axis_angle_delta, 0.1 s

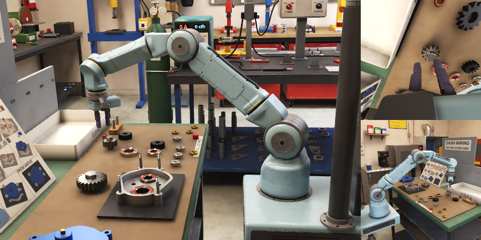R 674 -148 105, 1 0 -100, -73 -68 0, 24. Base. Camera 209 1257 563, 12 -95 -30, -99 -12 -3

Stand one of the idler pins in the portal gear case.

position: 0.0 0.0 0.0
base: 0.0 -5.4 0.0
